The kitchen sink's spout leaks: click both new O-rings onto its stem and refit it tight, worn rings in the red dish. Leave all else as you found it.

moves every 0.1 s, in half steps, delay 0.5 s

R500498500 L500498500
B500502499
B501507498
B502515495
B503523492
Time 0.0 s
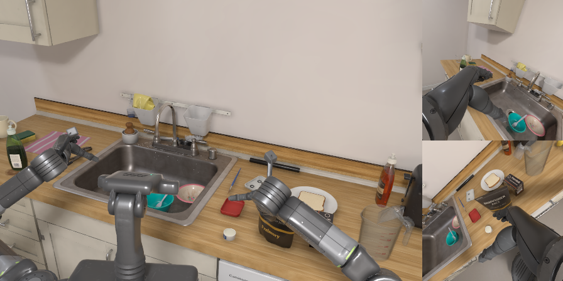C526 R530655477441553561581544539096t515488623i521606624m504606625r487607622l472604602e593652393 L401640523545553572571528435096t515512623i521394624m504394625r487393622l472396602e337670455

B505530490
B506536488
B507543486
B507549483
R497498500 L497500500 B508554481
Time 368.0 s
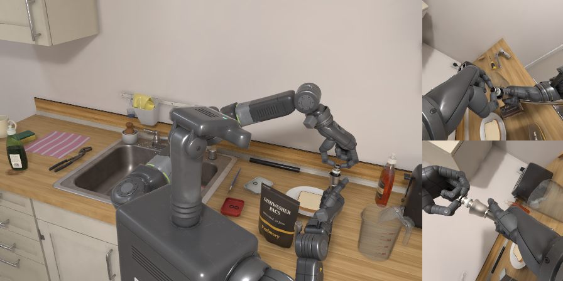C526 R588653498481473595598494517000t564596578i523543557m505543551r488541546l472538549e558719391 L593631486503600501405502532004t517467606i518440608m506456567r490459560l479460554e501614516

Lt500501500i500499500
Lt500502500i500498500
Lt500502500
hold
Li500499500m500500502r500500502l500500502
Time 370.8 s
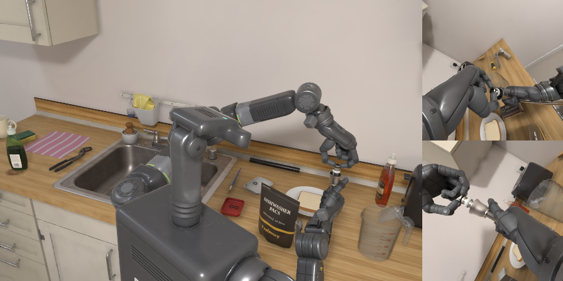C526 R588653499481474595598494518000t564596578i523543557m505543552r488541546l472538549e559719391 L593631486503600501405502532004t518467606i518440608m506456569r491460562l479460556e501614516

hold
L499500499500506500500t500495498i501505498m500499499r500499499
L497502500500512500500t500494497i501506497m500499498r500499498l500499498
L499504501500516500500m500499498r500499497
L499506501500514500500m500500498
L499506501500504500500i501507497l500499499
L497506500500490500500
L497506500500478500500t500496499i501505498
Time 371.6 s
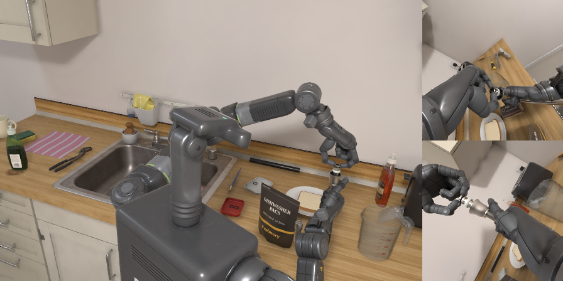C526 R588653499481474595598494518000t564596578i523543557m505543552r488541546l472538549e559718391 L593631486503600501406502533004t518467606i518440608m506456566r490458559l478460554e501615516

L497506500500476500500t500497499m500500501r500500501l501501501
L497504500501488501500
L499504501501502501500m500500503r500501502l501501502
L499506501
hold
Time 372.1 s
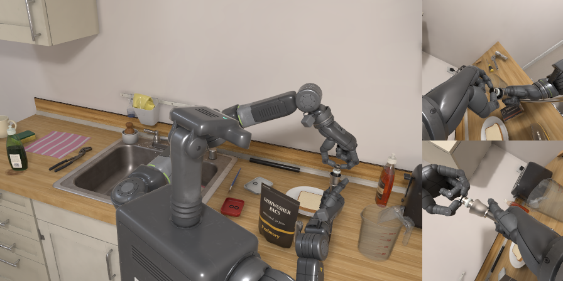C526 R588653499481474595598495518000t564596578i523543557m505543552r488541546l472538549e558719391 L593632486503600501408503538004t517467605i518440608m506455563r490457556l478458551e502616516

hold
L497506500500506500500r500500501l500500501
L497508500500512500500m500501501r500500502
L497512500500518500500m500501502l500501502
L497512500501516501500t500497500
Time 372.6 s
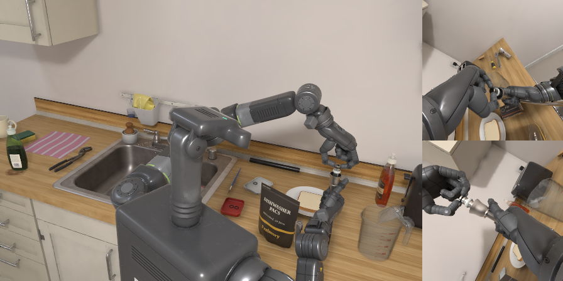C526 R588653499481473595598495518000t564597578i523543557m505543552r488541546l472538549e558719391 L593632486503600501405502531004t518467605i518440608m506456566r490458558l479459553e501615516

L497514500501504501500r500501501
L496514499501490501500m500500501
L496514499500478500500
L496512501500476500500
L497512503501488501500
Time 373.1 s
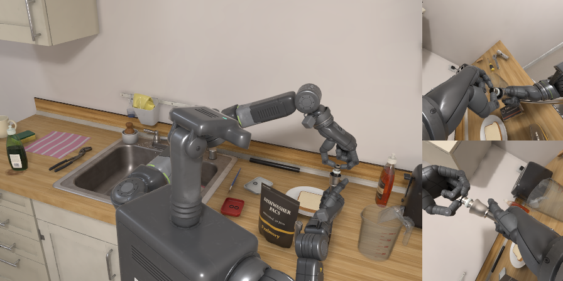C526 R588653499481473594598495518000t564597578i523543557m505543552r488541546l472538549e558719391 L593632486504600501408503538003t518466605i518439607m506456567r490458560l478460555e502617516

L499512501501502501500e499500501
L499512501501506501500
L497512500
hold
hold
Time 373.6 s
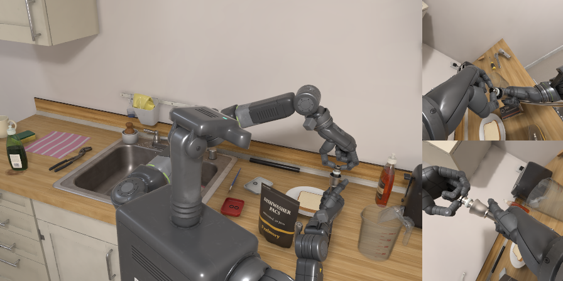C526 R588654498481473594598495518000t564596579i523543557m505543552r488541546l472538549e557719391 L593633486504600501405503530003t517466605i518439607m506457569r490459561l478460555e501616517

L497514500
L497516500
Lm500500501r500500501l501500501
L497516500
L497518500
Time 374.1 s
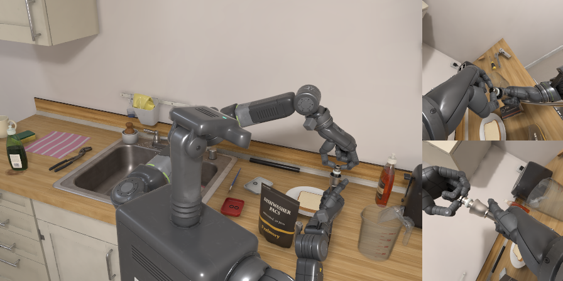C526 R588654499481472594598495518000t564596579i523543557m505543552r488541546l472538549e557719391 L593633486504600501405503531003t517466605i518439607m506457569r490459561l478460555e501615517

hold
hold
hold
L499518501
hold
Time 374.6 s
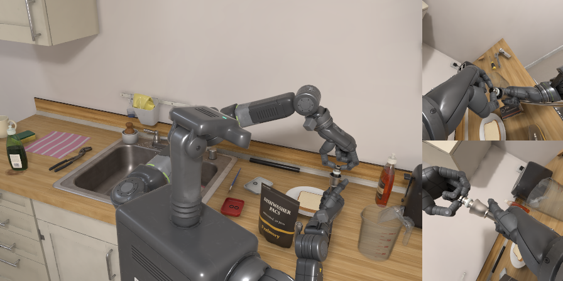C526 R588654498481472594598495518000t564596579i523543557m505543552r488541546l472538549e557719391 L593633486504600501405503531003t517466605i518439607m506457569r490459562l479460556e501615517

L496520501
L496520501
L497522500
L499522501
hold
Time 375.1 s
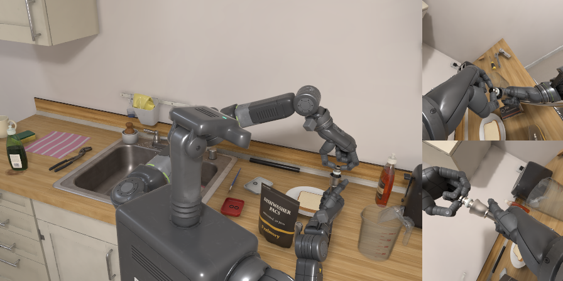C526 R588654498481472594598495518000t564597579i523543557m505543552r488541546l472538549e557719391 L593633486504600501405503531003t517466605i518439607m506457570r490459562l479460556e501615517

hold
hold
hold
L496522501
hold
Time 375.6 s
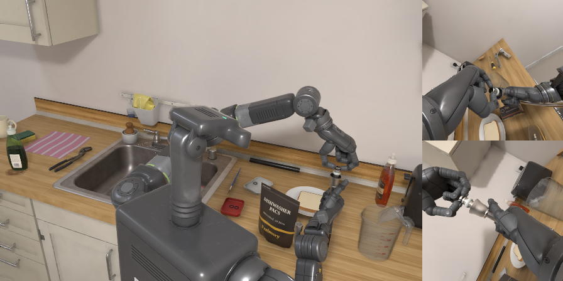C526 R588654498482472594598495518000t564596579i523543557m505543552r488541546l472538549e557719391 L593634486504600501405504531003t517466605i518439606m506457570r490459562l479460556e500616517

L499524501
L499524501
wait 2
L496524501
L496526501
hold
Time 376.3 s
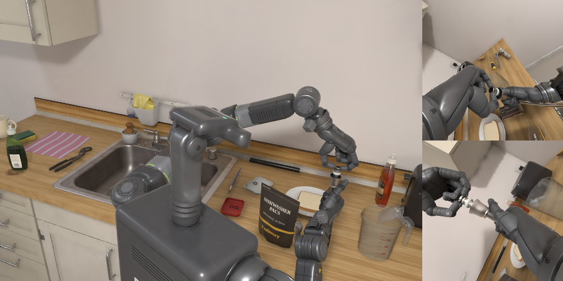C526 R588654498482472594598495518000t564597579i523543557m505543552r488541546l472538549e556719391 L593634486504600501405504531003t517466604i518439606m506457570r490459562l479460556e500616517

L499520501
L499520501500500503500
hold
Lt501496500r500500499
Lt501497501i501505499l500500499
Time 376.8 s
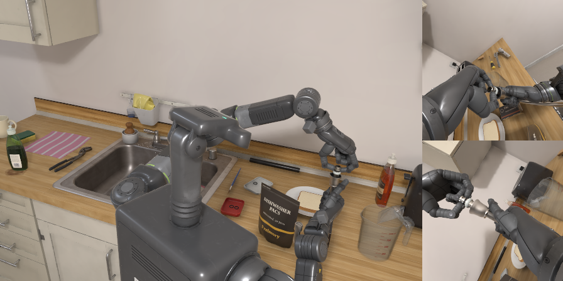C526 R588653498482471594598495518000t564597579i523543557m505543552r488541546l472538549e556719391 L593635486504600501405503531003t517466604i518439607m506457570r490459562l479460556e500616517

hold
hold
L497514500
L496508499
L496502499i500506499m500500499
L496500499t500496500i500506498m500499498r499499499l500499499
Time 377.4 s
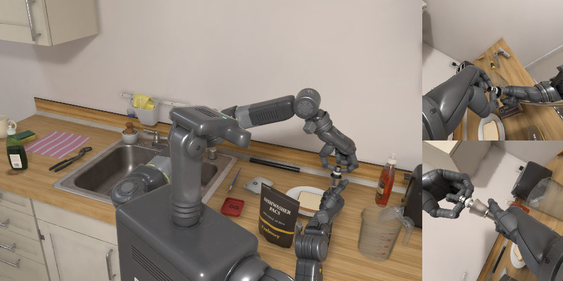C526 R588654498481472594598495518000t564597579i523543557m505543552r488541546l472538549e557719391 L593635486504600501405503531003t517466604i518439607m506457570r490459562l479460556e501617517

L497498500i501507498m500500497r500499497l500499498
L497498500i501506498m500500497
L497498500t501497500m500500497r500499497l500499498
Li501505498l500499498
Lm500499498
hold
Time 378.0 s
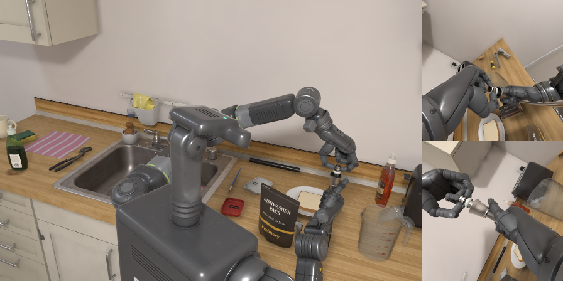C526 R588653498481472594598494518000t564596579i523543557m505543552r488541546l472538549e557719391 L593634486503600501405503531003t517466604i518439608m506456569r490459561l479460555e501616517

L497500497500502500500i500504498m500499500
L497498497500508500500t500498500m500500501r500500501l501501501
L497496497500514500500m500501502
L497494497500518500500i501503499
L497494497500518500500m500500502r500501501l500500501
L499492499500504500500
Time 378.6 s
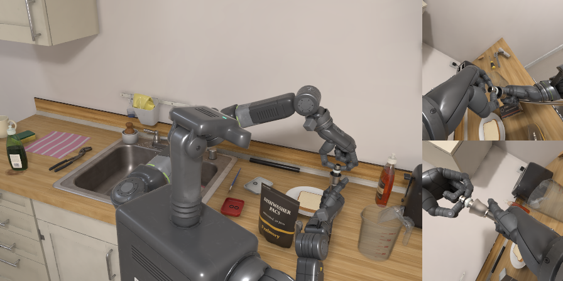C526 R588653498481473594598494518000t564596579i523543557m505543552r488541546l472538549e558718391 L593633486503600501405502531004t518466605i518440608m506455564r490458557l478458552e501616517

L497492500501490499500m500500501r500500501l500500501
L496492499501478499500i500503499
L496494499500474500500t500497498r500500501
L496496499500474500500e489480500
L497496500500480500500
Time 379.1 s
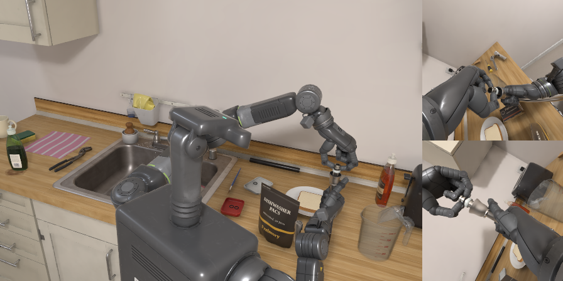C526 R588653498481474595598494518000t564596579i523543557m505543552r488541546l472538549e558718391 L593633486503600501409502542004t518467606i518439608m506456566r490458558l479459553e502617516

L497496500500494500500
L499496499500508500500
L499496499500514500500
L499496499500514500500
hold
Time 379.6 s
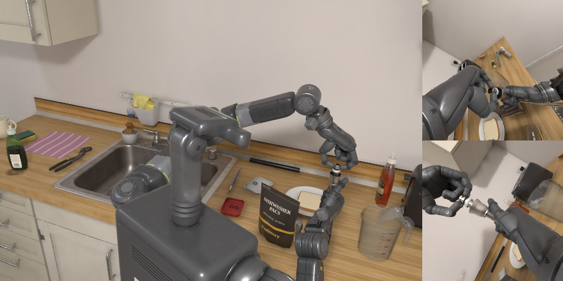C526 R588653499481474595598494518000t564596578i523543557m505543552r488541546l472538549e559718391 L593632486503600502404502526004t517467606i518439609m506456567r490458560l478459554e500614516

hold
hold
Lt500499499i500501499
Lt499500500i500501500
Lt500501500i500499500
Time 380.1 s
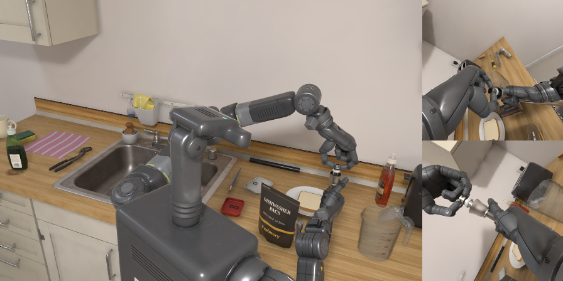C526 R588653499481474595598494518000t564596578i523543557m505543552r488541546l472538549e559718391 L593632486502600501404502529004t517467606i518439609m506456567r490459560l478459554e501615516

Lt500502500i500498500
Lt500503500i500497499
hold
Lt500501500m500500501r500500501l500500501
Lt500499500m500500504r500500502l500500502
Lm500501505
L499500501m500500505r500500502l500500502
Lm500500503r500500502
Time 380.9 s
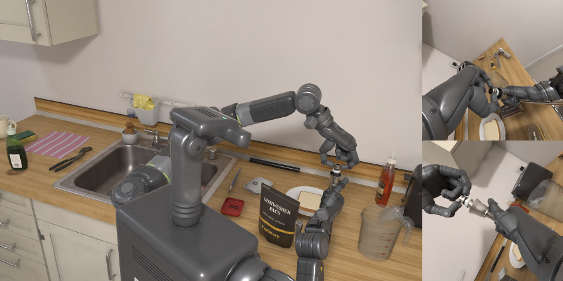C526 R588653499481474595598494518000t564596578i523543557m505543552r488541546l472538549e559718391 L593632486503600501405502531009t517470606i518437608m506456567r490459560l478459554e501615516

L499500501i500501500l500500502
L499500501m500500501r500500502
hold
L497500500l500501501
Lr500501501
Ll501501501
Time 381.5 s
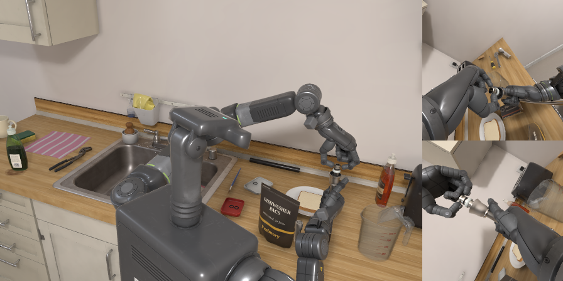C526 R588653499481474595598494518000t564596578i523543557m505543552r488541546l472538549e559718391 L593632486502600501405502531008t517470606i518436608m506456573r490459563l478459557e501615516

Lr500501501
hold
hold
L496500499
hold
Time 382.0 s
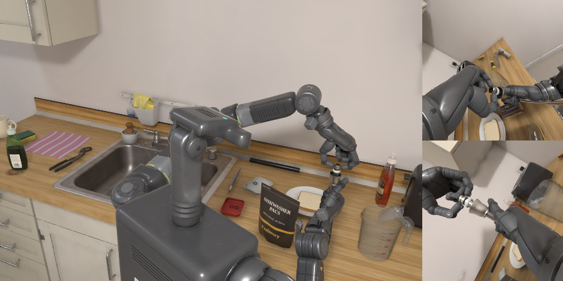C526 R588653499481474595598494518000t564596578i523543557m505543552r488541546l472538549e559718391 L593633487502600501405502531008t517469606i518436608m506457574r490459565l478460559e501615516

L497502500
L499500499
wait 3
Lt500495500i500505500
hold
Lt500499500i500506500
